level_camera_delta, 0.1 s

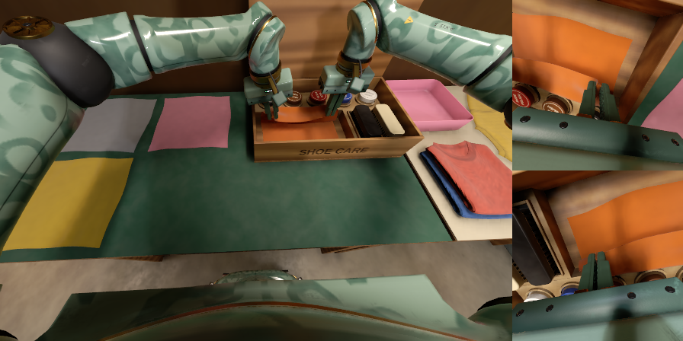R 221 351 406, 1 100 -1, -100 1 -5, 3. L 48 352 393, 19 97 12, -98 20 -4, 8. Base. Head -3 60. Camera 1195, 0 87 50, 100 0 0

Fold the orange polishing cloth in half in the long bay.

R502510486500500500497 L503510486496500505499 B500500500 E500500
